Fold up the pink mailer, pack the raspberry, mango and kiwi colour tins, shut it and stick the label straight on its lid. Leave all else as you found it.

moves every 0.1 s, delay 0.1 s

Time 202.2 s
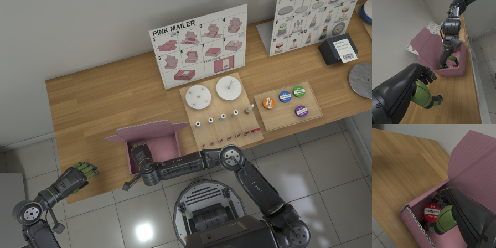C577 R449761267500600500442501582062t515508624i521586625m504586625r487582622l473584610e539708262 L406724244518597519434526430044t515483625i521423625m504423625r488423622l472421609e405714158

Rt500497500
Rr500502499l500502500
Rl500503499
hold
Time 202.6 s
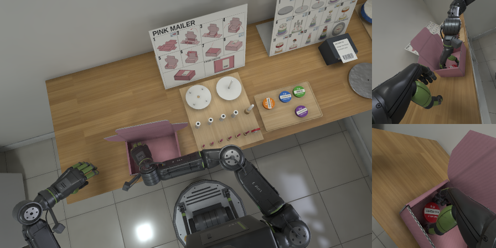C577 R449761267500600500442501582068t515505624i521588625m504588625r487589622l473589609e539708262 L406724244518597519434526430044t515483625i521423625m504423625r488423622l472421609e405714158

hold
hold
hold
R502498499
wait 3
R502477500
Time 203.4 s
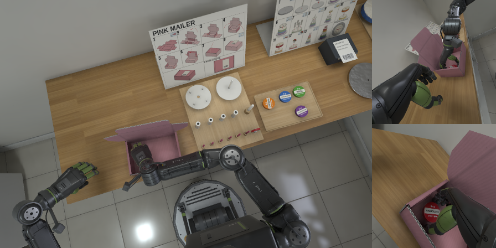C577 R449761267500600500442501582068t515505624i521588625m504588625r487589621l473588609e539708262 L406724244518597519434526430044t515483625i521423625m504423625r488423622l472421609e405714158

R502455500
R503447499
R506451499i500501500m500501500e501471496
R519463501501500500500e512474504
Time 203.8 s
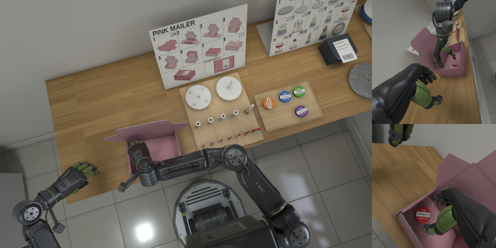C577 R449743267500600500442500582068t515505624i521588625m504588625r487589621l473588609e540701261 L406724244518597519434526430044t515483625i521423625m504423625r488423622l472421609e405714158

R533477504501501500500t500499500l499503499e527479513
R544488505500502500500e536486518
R551493505499502500500t500499500i500501500m500501500r500501500l499503499e542492520
R553496505499502500500e542496518
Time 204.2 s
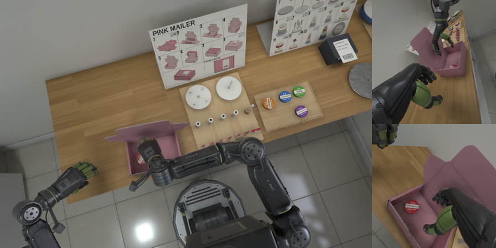C577 R467734269500600500444499583069t515505624i521589625m504589625r487590621l473589609e556691269 L406724244518597519434526430044t515483625i521423625m504423625r488423622l472421609e405714158

R553497505500502499500t500499500l499503499e544496515
R552496505500502499500
R552496505500502500500t500499500i500501500m500501500
R552497506500502500500
